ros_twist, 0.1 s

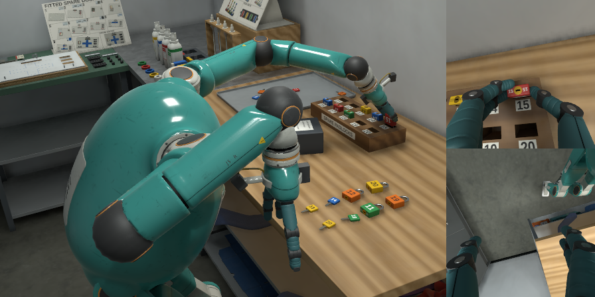R 203 -464 254, 0 0 -100, 0 100 0, 126, tips 0 -75 146, 12 74 147, -12 74 147. L 740 298 91, 59 19 -79, 9 -98 -17, 28, tips 0 23 145, 12 -18 145, -12 -27 147. Base. Camera 25 -1228 818, 10 89 -45, 99 -15 -8

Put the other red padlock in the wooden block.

right_twist: {linear: {x: 0.000, y: 0.000, z: 0.000}, angular: {x: 0.00, y: 0.00, z: 0.00}}
right_gripper: {position: 0.126}
right_thumb: {thumb_x: 0.000, thumb_y: 0.000, thumb_z: 0.000}
right_index: {index_x: 0.000, index_y: 0.000, index_z: 0.000}
right_middle: {middle_x: 0.000, middle_y: 0.000, middle_z: 0.000}
left_twist: {linear: {x: -0.006, y: -0.009, z: -0.020}, angular: {x: 0.00, y: 0.00, z: 0.00}}
left_gripper: {position: 0.013}
left_thumb: {thumb_x: 0.000, thumb_y: 0.000, thumb_z: 0.000}
left_index: {index_x: 0.000, index_y: 0.000, index_z: 0.000}
left_middle: {middle_x: 0.000, middle_y: 0.000, middle_z: 0.000}
cmd_vel: {linear: {x: 0.000, y: 0.000}, angular: {z: 0.00}}
